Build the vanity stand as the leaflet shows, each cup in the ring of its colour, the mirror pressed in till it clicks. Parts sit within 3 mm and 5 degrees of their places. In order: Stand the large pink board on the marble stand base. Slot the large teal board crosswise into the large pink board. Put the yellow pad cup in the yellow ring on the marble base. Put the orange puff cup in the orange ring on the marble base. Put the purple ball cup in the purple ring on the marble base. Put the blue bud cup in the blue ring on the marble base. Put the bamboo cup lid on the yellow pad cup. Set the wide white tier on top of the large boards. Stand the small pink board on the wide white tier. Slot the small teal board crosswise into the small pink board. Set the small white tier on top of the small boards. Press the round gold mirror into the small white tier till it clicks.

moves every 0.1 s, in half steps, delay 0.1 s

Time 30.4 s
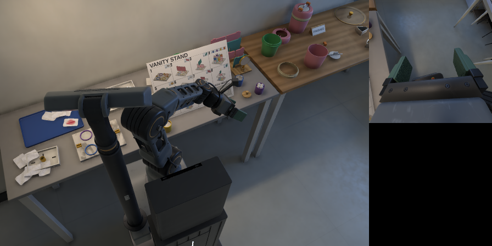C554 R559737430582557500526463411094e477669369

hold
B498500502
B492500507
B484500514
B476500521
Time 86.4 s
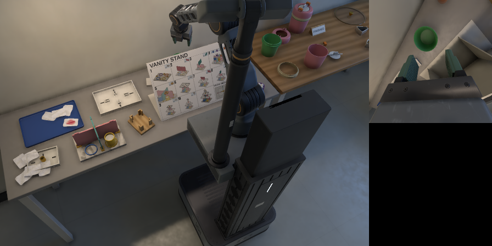C554 R504752555508596526596500470062e540664479

R557568567494520503500
R555570565496520504500
R554570560494518503500
R550566558494516503500
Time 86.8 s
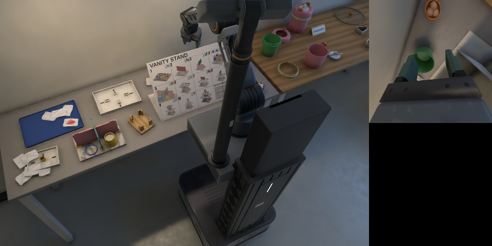C554 R517767570509598519590500456062e541676493

R544562553496516504500
R539558547498514504500
R534550540498512504500
R525538531498510502500
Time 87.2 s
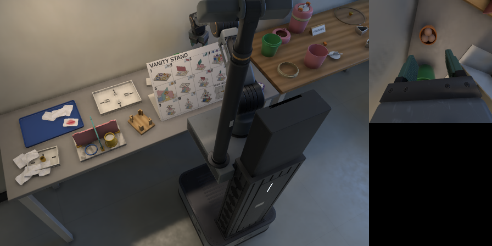C554 R527781581509599514584500446062e544690505

R514524520498506502500
R505512509498504502500
hold
hold
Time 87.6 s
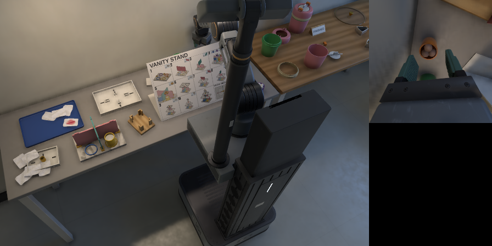C554 R530787586508599511581500441062e546697509

hold
hold
R500500502
hold
hold
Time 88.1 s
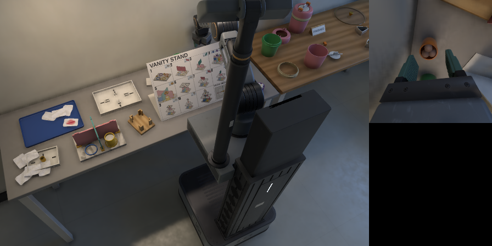C554 R530787586508599511581500441062e546697509

hold
R500514502
R498530504
R498540502
R498538502502500498500
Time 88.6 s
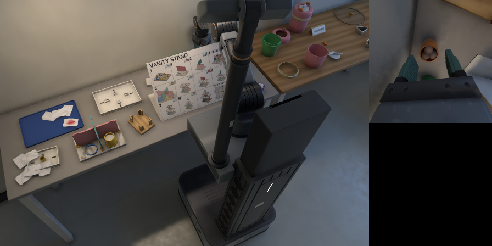C554 R530790587508599511581500441062e546700510

R498528500
R498518500
hold
hold
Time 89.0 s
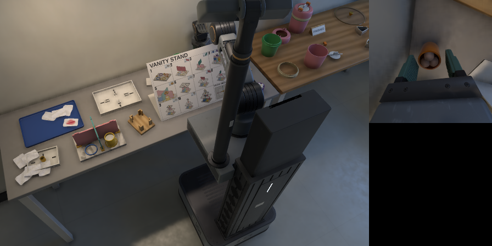C554 R530796587509599512581500441062e545704511

hold
R500500500
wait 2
R500500500500500502478
hold
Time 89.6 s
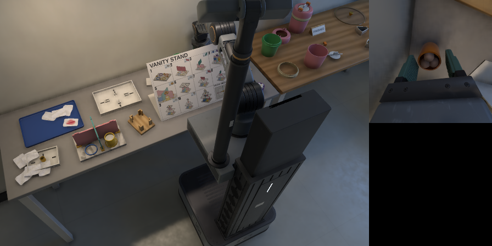C554 R530797587508599512581500441062e545704511

R500500500500500500500
hold
R500500500
hold
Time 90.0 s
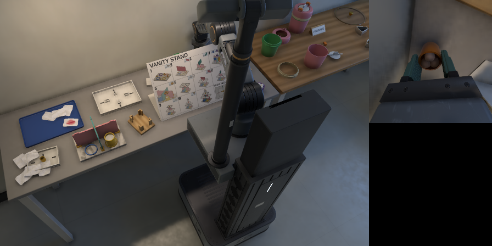C554 R530797587508599512581500441045e545704511

R502488500
R502466500500500500493
R500438498
R500414496
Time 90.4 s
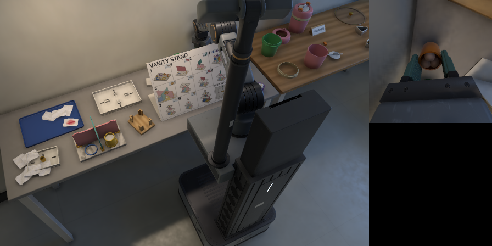C554 R530792587508599512581501441045e545702511

R503398494
R505392491
R508394485498500500504
R508394481
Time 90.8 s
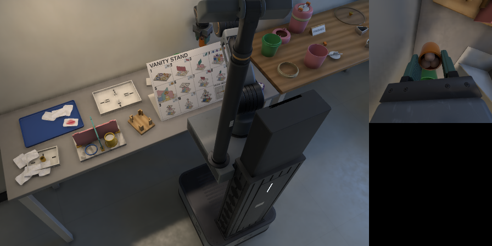C554 R531770585508599512581501441045e547689505

R511396473500500500500
R514400465
R517404458
R520408448500498500500
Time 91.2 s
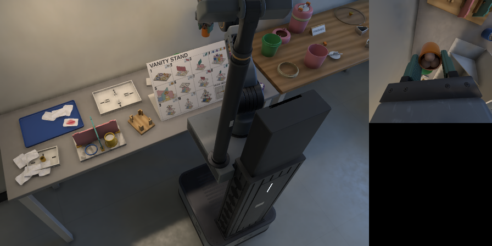C554 R533748578508599512581501441045e550675496

R525418436
R531430425
R534446415498498500500
R535458407
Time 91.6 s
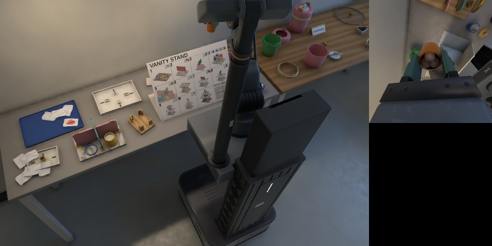C554 R539731564507599513582501442045e554661481

R537470405500498500500
R537478402500498502500
R537480402
R539480402500498500500
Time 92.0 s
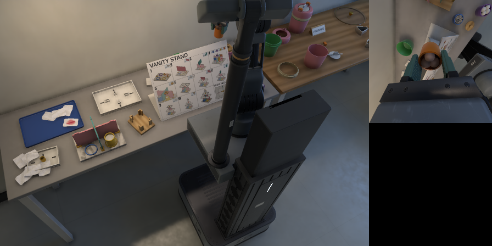C554 R547725543506599513583502444045e560651461

R536486407
R531494421498498500500
R522508444498498500500
R511520471
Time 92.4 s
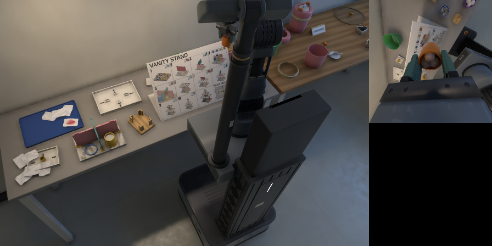C554 R554723524506599514583503445045e565648440

R503522488
hold
hold
hold
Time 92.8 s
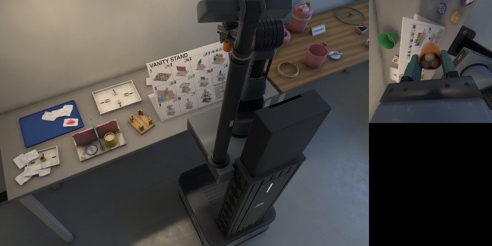C554 R555726522506599513584502445045e566648437

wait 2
B498500502
B491500507
B481500514
B471499523
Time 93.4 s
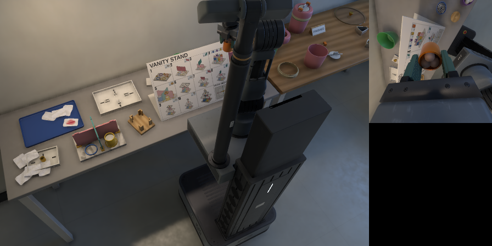C554 R555726521506599513584502446045e566648436

B462499530
B455499535
B447498540
B441497547
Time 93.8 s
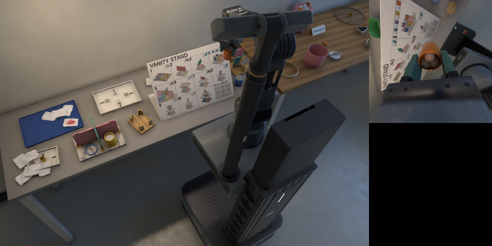C554 R554726505505599514588502453045e573648422

B436497549
R500500500 B433497549
B432497550
B431497552
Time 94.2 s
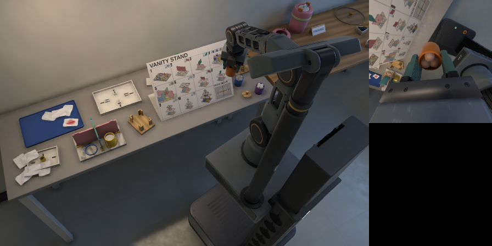C554 R556726478503599514594502466045e586648398

B434497550
B436497549
R499500502 B440497546
B445497541
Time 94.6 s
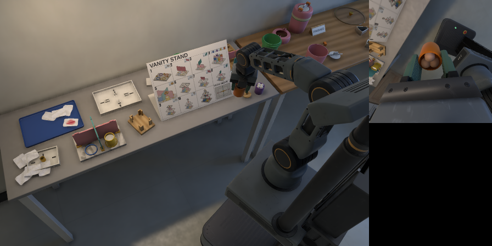C554 R562726449501599515598502481045e605648375

B453498535
B461498528
B470499522
B479499515
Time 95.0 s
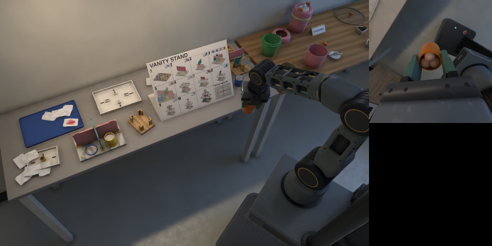C554 R570726429499599515600502493045e620648361

B488499507
B499499504
R500500503 B509499507
B519500515
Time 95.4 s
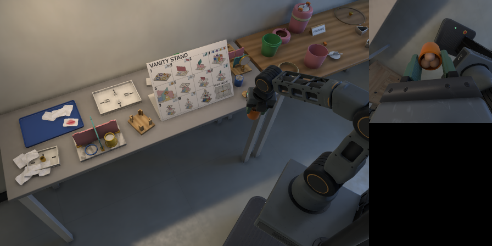C554 R573726424498599515600502495045e625648357

B528500526
R497500500 B538501533
B545501538
R497502500 B552502542
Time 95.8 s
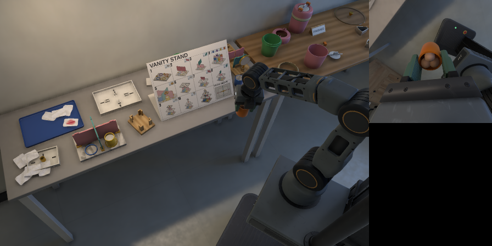C554 R559726427498599514600502501045e615648363

R499500499 B558503546
B563503550
B567503551
B568504552
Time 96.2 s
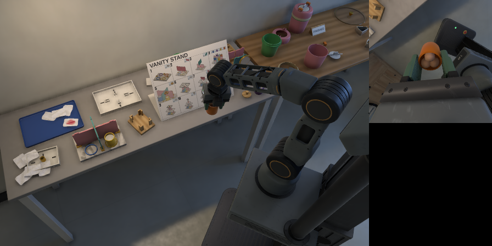C554 R528726429496599514599502514045e592648373

B570504553
B568504550
B566504547
B562504545
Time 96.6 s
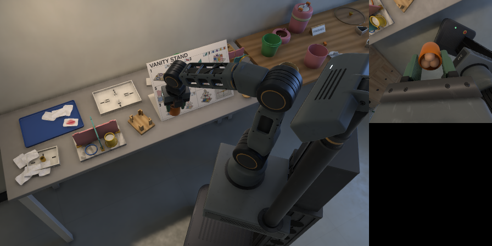C554 R491726427494599513596502529045e563648381

B558503540
B551503535
B544502530
B535502523
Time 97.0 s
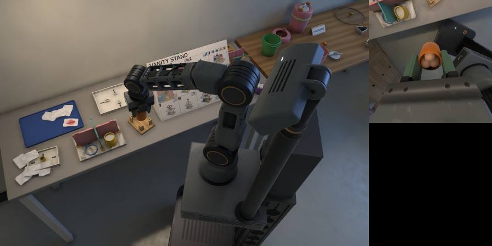C554 R461726420492599512591502541045e538648384

B526501516
B517501510
R503500501 B507501504
hold
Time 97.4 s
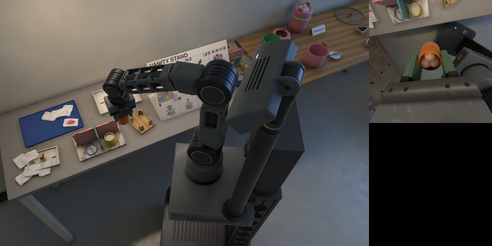C554 R446726416492599512589502546045e526648384

R504498500
hold
hold
hold
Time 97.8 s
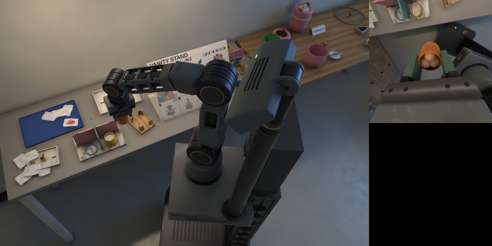C554 R447726416491599512589502546045e526648384

B500500500 E499500
E485500
E457500
E422500
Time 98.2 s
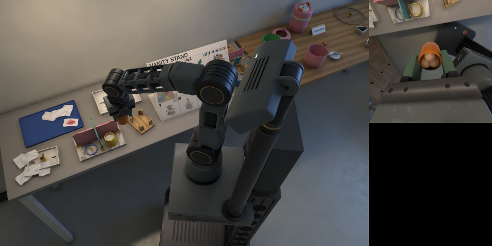C554 R447726416491599512589502546045e526648384

E393500
E376500
E374500
E390500
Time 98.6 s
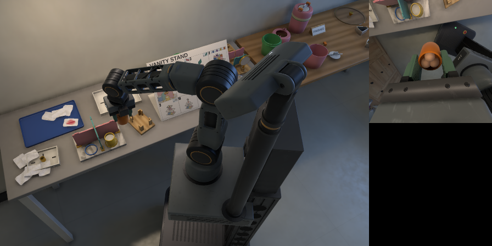C554 R447726416491599512589502546045e526648384

E421500
hold
hold
hold
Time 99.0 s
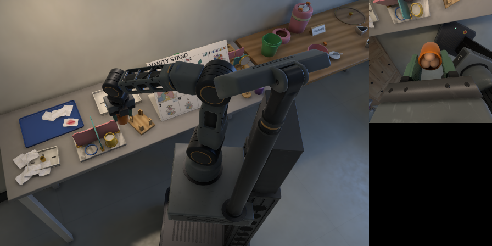C554 R447726416491599512589502546045e526648384

hold
hold
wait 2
R496488505
R486482514
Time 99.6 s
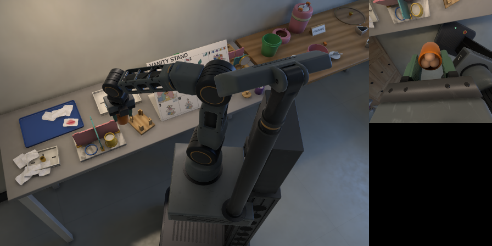C554 R447726416491599512589502546045e526648384

R469496531500498500500
R455518547499498502500
R444530560499498502500
R439532567499496502500
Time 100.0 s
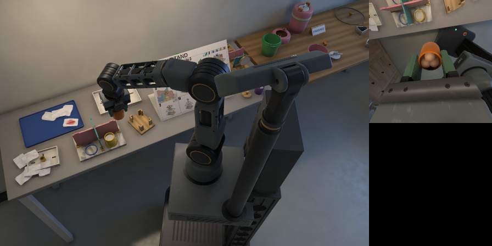C554 R441726422491599511588503547045e519648387

R437536568499496502500
R437540567499496502500
R441550564
R445560557501498503500
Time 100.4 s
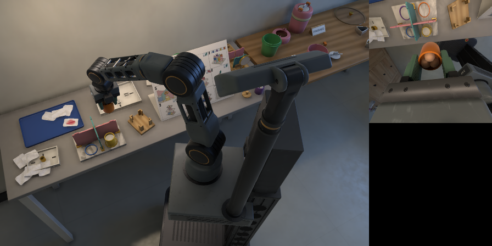C554 R427733436490599510587504550045e502652396

R454572549499498502500
R462580541499498502500
R469588533501498503500
R476592525501498503500
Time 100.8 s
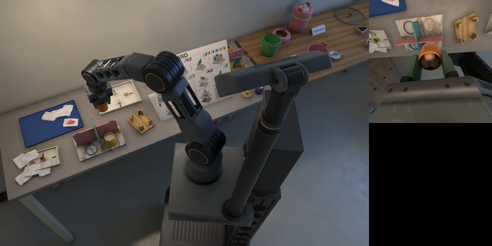C554 R417748448490599509586504551045e487661406

R482596519
R486596516
R490596511
R494592506
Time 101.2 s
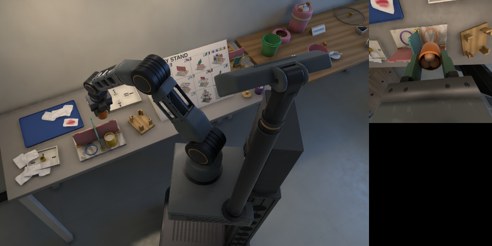C554 R413769452489599509586505551045e477671413

R497578501
R498560499
R498536499
R500520500
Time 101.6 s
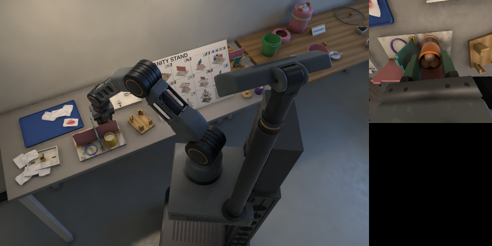C554 R412786453489599509586505551045e470679417

R500508500
hold
hold
hold
hold
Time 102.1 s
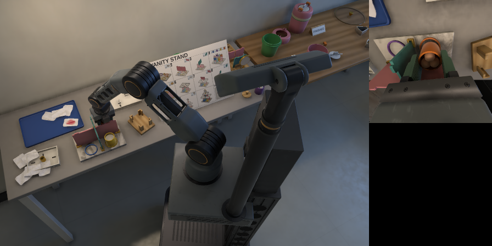C554 R411789453488599509586505551045e469681417

R500502500500498500500
R498506499
R498510499497498501500
R498512499
R500510500
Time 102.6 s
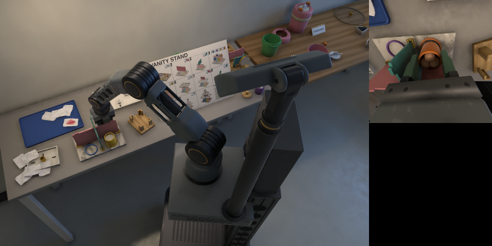C554 R411790453488599508585506553045e469682418

R500510500
R500512500
R500510500
R500502500
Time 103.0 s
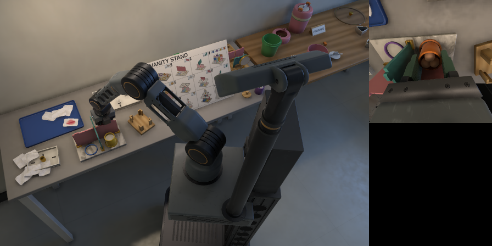C554 R411793453488599508585506553045e468684418

hold
hold
R500500500500500500517
hold
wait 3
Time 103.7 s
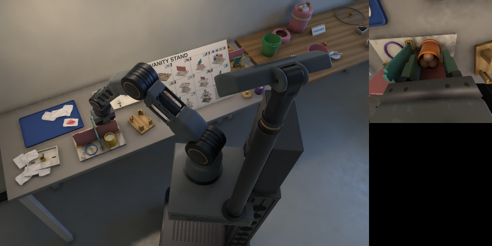C554 R411793453488599508585506553052e468684418

hold
R500490500
R500470500
R500446500
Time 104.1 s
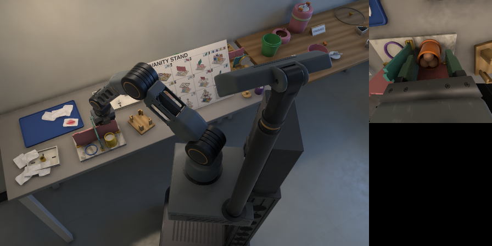C554 R411792453488599508585506553062e468683418

R501426498
R508418501500502500500
R531424509501506498500
R555438518501508496500
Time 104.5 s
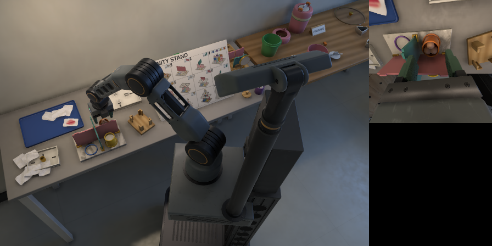C554 R412778453488599508585506552062e474675415

R574452525501510496500
R588462528501514496500
R600472530501518498500
R606478530501520498500
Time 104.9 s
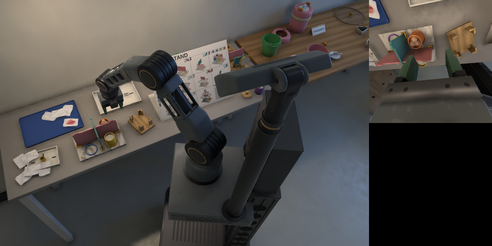C554 R424767457490599510588504547062e485665413

R610486532501520498500
R608492531501522498500
R610498531501524498500
R609500533501524498500
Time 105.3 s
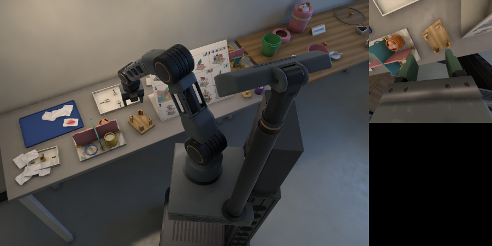C554 R450763464493599512595503531062e498658412

R608504535501526498500
R608508535501526498500
R608512535503526499500
R608514537501528498500
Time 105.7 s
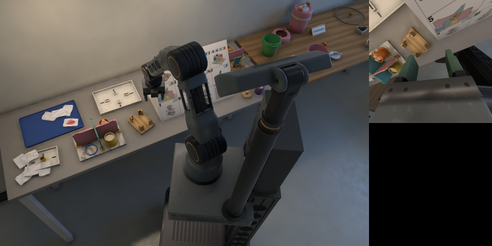C554 R474764472496599513599503513062e507656413

R605516538501528498500
R606516541501528498500
R607518539500528500500
R607518539500530500500
